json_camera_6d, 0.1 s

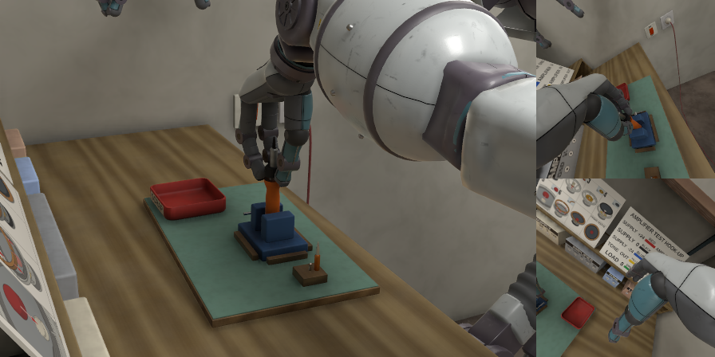R -161 -261 1015, -2 93 37, -84 19 -51, 119, tips 21 -14 152, 30 130 154, 6 130 155. L 9 -14 917, -1 93 37, 57 31 -76, 14, tips 21 -41 152, 33 -74 154, 9 -75 154. Camera 451, 2 -93 -37
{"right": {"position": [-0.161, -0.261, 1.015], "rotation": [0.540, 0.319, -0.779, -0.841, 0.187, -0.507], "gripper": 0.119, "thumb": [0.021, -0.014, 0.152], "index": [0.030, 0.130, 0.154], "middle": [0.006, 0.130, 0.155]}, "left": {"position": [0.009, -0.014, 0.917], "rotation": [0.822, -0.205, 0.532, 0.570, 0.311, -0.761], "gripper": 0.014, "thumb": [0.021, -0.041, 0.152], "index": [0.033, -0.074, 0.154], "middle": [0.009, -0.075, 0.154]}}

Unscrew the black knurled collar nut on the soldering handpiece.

{"right": {"position": [-0.161, -0.261, 1.015], "rotation": [0.540, 0.320, -0.779, -0.842, 0.187, -0.507], "gripper": 0.119, "thumb": [0.021, -0.014, 0.152], "index": [0.030, 0.130, 0.154], "middle": [0.006, 0.130, 0.155]}, "left": {"position": [0.009, -0.015, 0.917], "rotation": [0.566, -0.299, 0.768, 0.824, 0.226, -0.519], "gripper": 0.000, "thumb": [0.022, -0.051, 0.150], "index": [0.032, -0.070, 0.153], "middle": [0.008, -0.070, 0.152]}}
